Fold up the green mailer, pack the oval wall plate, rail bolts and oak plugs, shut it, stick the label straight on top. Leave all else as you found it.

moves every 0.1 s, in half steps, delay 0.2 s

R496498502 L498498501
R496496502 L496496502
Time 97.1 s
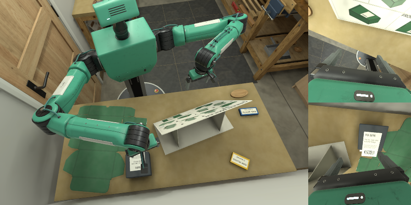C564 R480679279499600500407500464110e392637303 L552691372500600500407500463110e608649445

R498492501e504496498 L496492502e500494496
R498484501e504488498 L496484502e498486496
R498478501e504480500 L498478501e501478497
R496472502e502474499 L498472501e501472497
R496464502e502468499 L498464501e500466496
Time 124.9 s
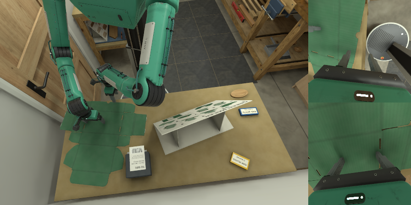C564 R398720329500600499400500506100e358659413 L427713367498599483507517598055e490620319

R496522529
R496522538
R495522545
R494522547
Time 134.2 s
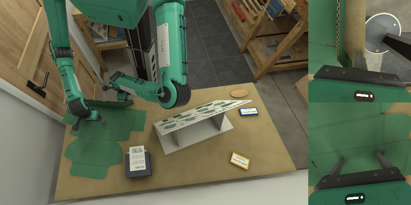C564 R398720329500600500401500511100e359659413 L444717365500600500510500599000e512621318

L541502462e542468486
L544502445
L533502439
L517500440
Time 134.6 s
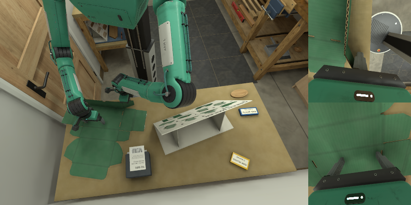C564 R398720329500600500401500511100e359659413 L451718357499600500511500599000e519616316

L501500444
L484498445
L470500448502502499500
L455500458508502498500
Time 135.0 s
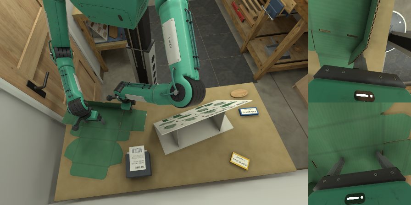C564 R398720329500600500401500511100e359659413 L451718346500600500511500599000e522611314

L445498469515500499500
L446498484521500498500e452494493
L447498497523500497500
L449500510525500497500
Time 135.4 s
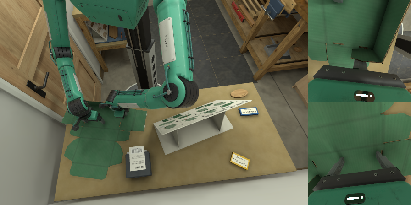C564 R398720329500600500401500511100e359659413 L441718340501599510512490599000e514609312

L452500519526500498500
L460498527520500499500
L470498530513498498500
L481500529
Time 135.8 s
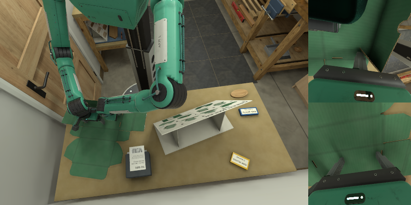C564 R398720329500600500401500511100e359659413 L431717344503596528512472595000e506612313

L489500523
L494500514
L496494506498500501500
L500462496484500503500e501466484
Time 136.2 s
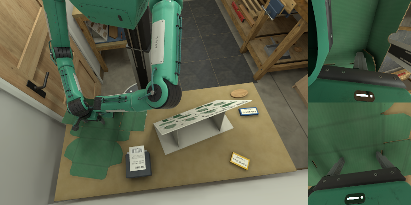C564 R398720329500600500401500511100e359659413 L429717348503596529511471595000e503614314

L503430483469500504500e504436471
L497416470462500503500
R499514507 L489428463463500502540
R496476511500500500500 L480478445477500503500
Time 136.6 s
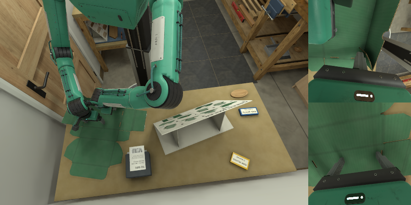C564 R398720329500600500401500511100e359659413 L428706344501599511511489599000e503604310

R492432515500502500500 L478536433491500500540
R483404529500502500500 L487580451497500499540
R474410551500502500460 L495592480498500501540e477550522
R466428575500500500460 L500576500500502500522e478542520
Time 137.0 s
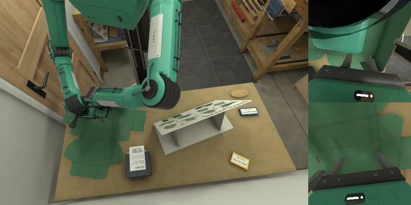C564 R396707333500600500401500512099e355659415 L424712332500600500511500599072e500605310

R459442589500500500460 L500548504
R462462599503500501464e445490574 L500522504
R468476603503500501460 L502514504501500502500
R479494606502500499470
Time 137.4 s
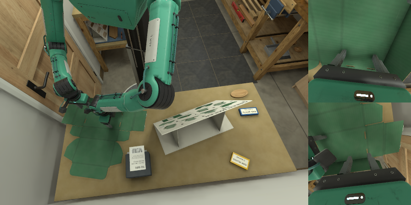C564 R389696352500600500401500512021e345657429 L424720332500600500512500599083e497610313

R487512605500500500500
R487544582
R484574553
R480596523
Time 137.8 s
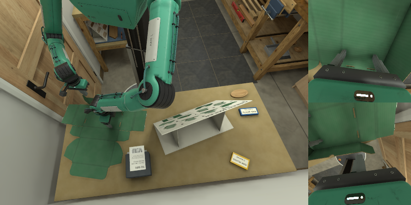C564 R386699369500600499401500512000e338655448 L424720332500600500512500599083e497610313

R481598507
R487562500
R496522500
hold
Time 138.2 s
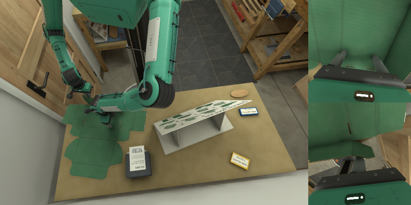C564 R382717372500600500401500512000e338655453 L424720332500600500512500599083e497610313

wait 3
R502500499
R503500496
hold
hold
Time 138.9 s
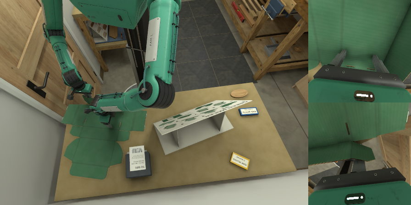C564 R382718372500600500401500512000e338655453 L424720332500600500512500599083e497610313

R501498502
R497498499
R479500494
R459502485
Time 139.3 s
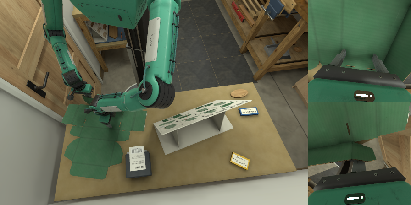C564 R382718372500600500401500512000e338655453 L424720332500600500512500599083e497610313

R451500468
R456500451
R472498443
R488498444
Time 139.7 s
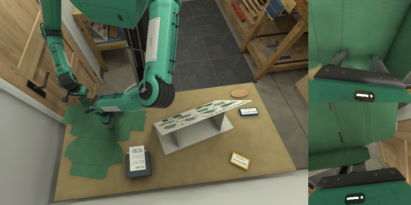C564 R372718364500600500401500512000e335653450 L424720332500600500512500599083e497610313

R504498445
R520500446502500499500
R535500449504500500500
R547498459507500501500
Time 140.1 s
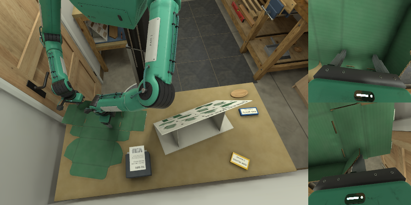C564 R374718352500600501401500512000e338655439 L424720332500600500512500599083e497610313

R551498473509500500500
R551498486511500499500
R551498499513500498500
R551498508513500498500
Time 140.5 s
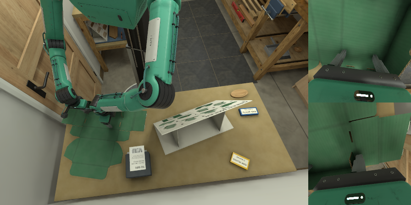C564 R384718347501600508401500512000e346658429 L424720332500600500512500599083e497610313

R545500518508500498500
R537500524506500499500
R526500525
R516500519
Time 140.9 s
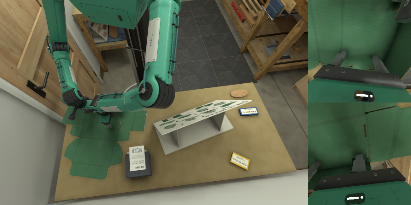C564 R393718351501599514401500512000e351660426 L424720332500600500512500599083e497610313

R509500513
R503492505
R499460494491500500500e483494497
R493424481483500502500 L501506502502498499473
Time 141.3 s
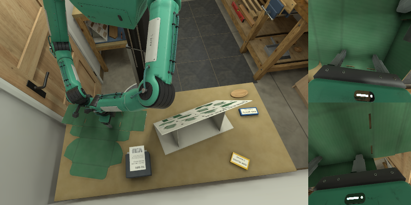C564 R394717353501599514401500512000e352660428 L424720332500600500512500599083e497610313

R487406473481500503500 L504468489502492499500
R478412464483502502530 L508428476501480502500
R458444447 L518422464501450502500e547458482
R441480429497500499540 L531444463500420500500e551476490
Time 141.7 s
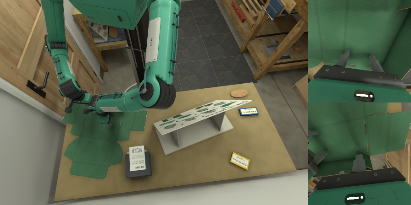C564 R391701347500600502401500512000e347658427 L424713329500600500506500600056e501607311

R429510419500500496535 L537466462502406499500e557494499
R427526420498500492500 L540478463503404501500e562504503
R431538427497500490500 L547488464504404503500e569508508
R437548435497500490500 L555496466504404505500e578510513
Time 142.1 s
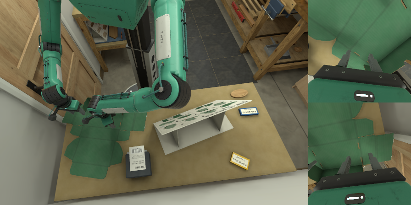C564 R377701331503600501401503513056e343654418 L431704321499600501446499584056e513604310

R456572457496500493500 L564508466504406507500e581518520
R479590479 L564522466504410509500e578524526
R496574495 L548556476504432507500e547538528
R501540502 L529584486502458504500e510548524
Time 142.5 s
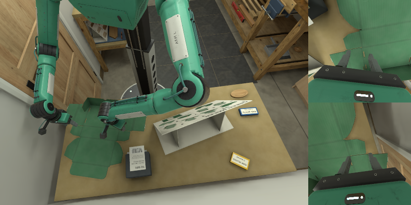C564 R367717321509600500401509513056e344652413 L445707312492600502403492524056e530607313

R501518502 L512574496501482502500e491542518
R499506503500500500500 L502542499e489524510
L498516501498500501500e493510504
hold
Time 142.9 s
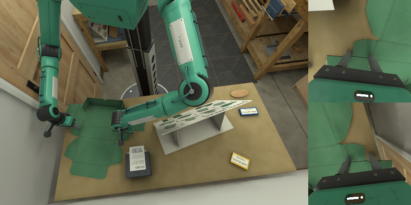C564 R367720321508600499401508513055e346653412 L447720311491600502401491512056e531614317

hold
R507502505 L495502504
R514500506 L492500506
R519500506 L487500506501502502500
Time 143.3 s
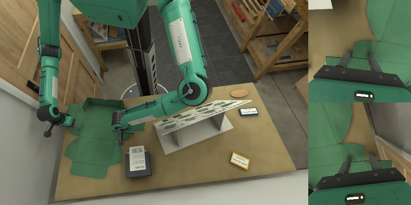C564 R367720321508600499401508513056e346653412 L447720311492600501401492512057e530615317

R520498504 L484500508
R513496503 L487496506
R508492503 L494492505
R508486503 L493488504
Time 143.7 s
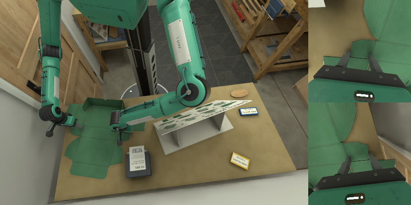C564 R370720322508600499401508513057e347654413 L446720311492600501401492512058e529615317

R508482503 L493482504
R510480502 L491476504
R512476501 L489474505
R515474499 L485472505
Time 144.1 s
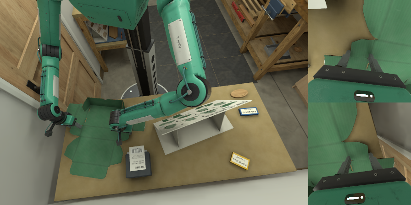C564 R370716322507600499401507513057e346653413 L445716311492600501401492512058e530614317

R518474500 L482472504
R521476501 L480472505
R524476499 L478474504
R526478498 L476476505e484490490
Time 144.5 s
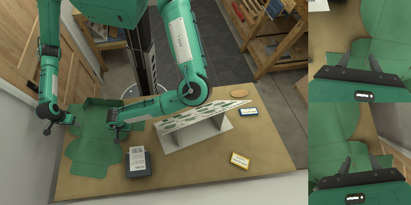C564 R372712321507600499401507513057e346653412 L444712312492600501401492512058e530612316

R526480498499500494500 L474478506500502504500
R526482498498500483500 L472480507502502517500
R526484498497500472500 L471480505503500530500
R532486498496500469500 L470484506504500531500
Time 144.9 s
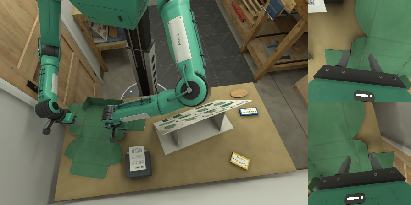C564 R376707321511599499401511513057e346653411 L440707312489599501401489512058e529610314

R537492498497500470500 L465490506503502530500
R543500497496500473500 L455498509503502528500
R547510497497498477486 L453510508503500525485
R547524497499498480500 L454524507503500521500
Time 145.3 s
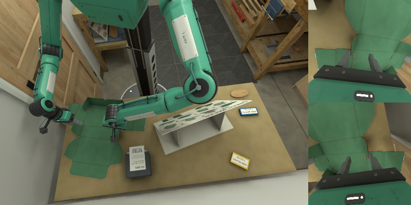C564 R382702320529596496405529513056e347654413 L434702313471596503405470512057e534610316

R541538498500500482500 L462536505503502514500
R535544498500500487500 L470544506503502510500e477528507
R538538497499500489500 L461532506502500513500e471522505
R536524500 L466522508e471518505
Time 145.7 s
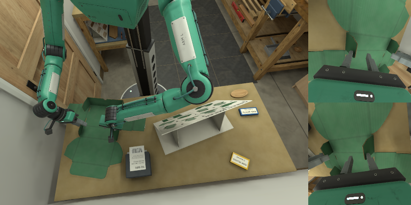C564 R390708319539592496409539512043e352657413 L425708314461592506409461512042e531616318

R529528506498500496500 L475528512
R520530504 L482530509
R513528500 L487528504
R506520499 L494520501
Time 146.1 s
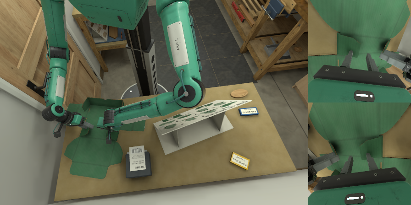C564 R396715318542591495410542512043e356658413 L419714315458591505410457511042e525620319

R502508499499500503500 L498508501499500498500
R496490502500500509500 L504490500498500492500
R487470502503500519500 L513470500497500481500
R470456503503500528500 L526458498497500472500
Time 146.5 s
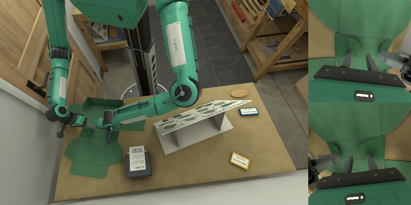C564 R396714318537593495408538512042e357658412 L420714315462592505408462512042e523621319

R459458507503500534500 L539458498497500466500e482456473
R452472510504500536500 L550470498496500464500
R449482514499500534500 L553482494498502465487
R450492543478502533500 L542498486515502472500
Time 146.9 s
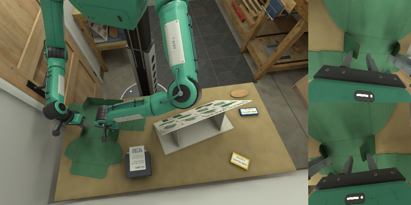C564 R389708319517598498402517513043e353655410 L427707314481598502403481512042e521613314

R458496574455504531500 L524506477533502481500
R479508593444502521500 L514508475542502486500
R499520588441500511500 L511506477543502488500
R505548551447500506500 L512508474541502489500
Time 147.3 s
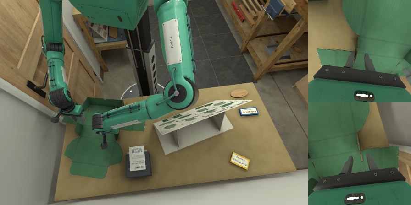C564 R381707332496596472401500513043e343657431 L433708309498598521401495512029e516612314

R504568512460500504500e512508570 L513512471539502490500
R502560490477500503500e516508523 L508516480525502492500
R503540487489500501500 L505520491512500496500
R504526498 L502512499502500499500
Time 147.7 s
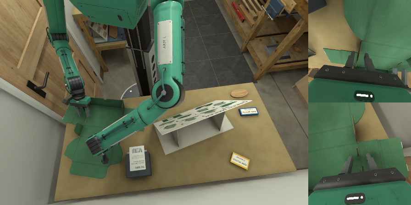C564 R381717337493584446401500513043e344658449 L435711304505589546401499513029e506617316

hold
L502498504
hold
L500500500500500500470
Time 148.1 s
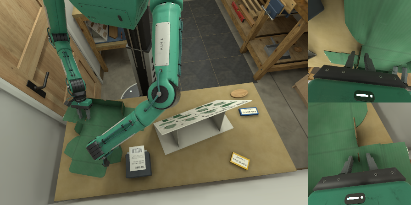C564 R381719335493583445401500513042e345659448 L435713304506588547401499513029e504618316

hold
hold
R500516509 L504498500
L505498502497500499500
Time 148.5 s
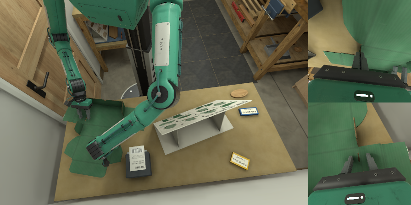C564 R381719335493583445401500513042e345659448 L435713304505588547401499513002e504618316

R500516518498502501500 L503494510487502500500
R500516527498504501500 L502490517473504500500e529474486
R502516526 L503484523459502502500
L505482524447500506500
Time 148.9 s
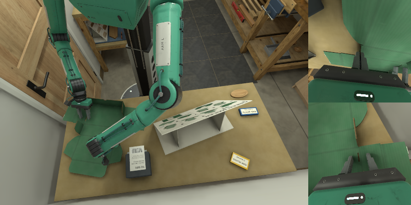C564 R381719337492584446401500514043e345659450 L435712306506592539401500515002e508616315

R501516511498502501500 L507480528437500509500
L506480530433502509500
R499516507 L504484536429502510500
L505490538429502510500
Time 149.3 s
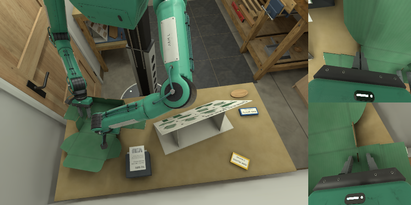C564 R382719338492583445401500514042e345659450 L436707311500600490401501515002e517608312

L503498538431500509500e491542518
L504506540431500509500e476556523
L503514538436502509500e464566531
L504522536440502509500e460572537
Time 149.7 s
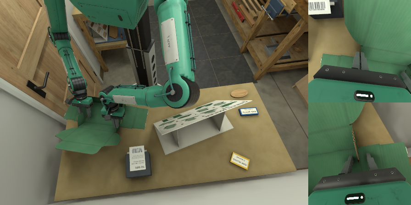C564 R381719338492583445401500514042e345659451 L437704318493584446401501514002e516615315

L504528531445502507500e456572542
L503532525452502506500e468574549
L502532517462502505500e490570552
R501516506500502500460 L500532509475502503500e505558547
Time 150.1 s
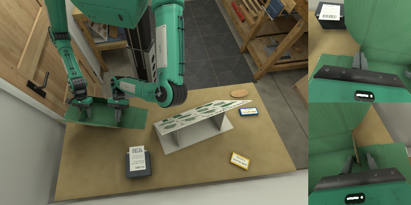C564 R381719338492583445401500515042e345659450 L438704325488552415401500514002e508629323

R501516506500502500460 L499526498489502501500e507532528
R500516504500500500460 L498522492
R499516503
hold
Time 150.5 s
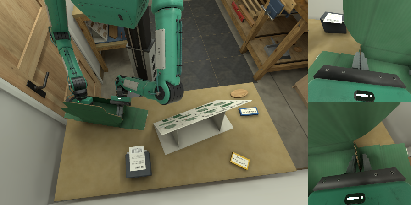C564 R382719339492583444401500514003e345659451 L437706328486540410401499515002e509636329

R498516501503502501500 L502516490
hold
hold
L499500498500500500500
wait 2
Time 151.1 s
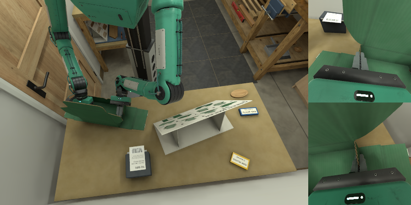C564 R382719339492582444401500515003e345659451 L437706328486540409401499514002e509637329

hold
hold
L500502500500500500514
hold
hold
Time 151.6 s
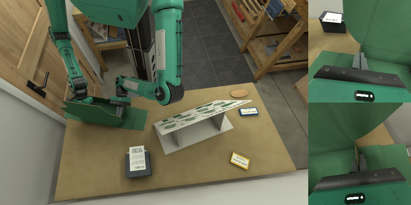C564 R382719339492583444401500515003e345659451 L437706327487540409401499514002e509637329

hold
hold
hold
hold
L504500509499500498500
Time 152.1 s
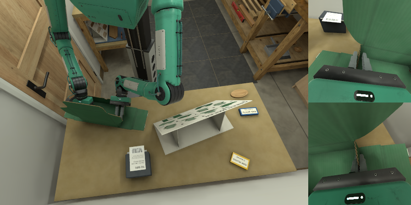C564 R382719339492583444401500515003e346659451 L437707327486540410401499514016e509637329

L507498523e516518519
L508490543499502498500e532532533
L509480554501500497516e539540543
L513478540519500497500e551516522
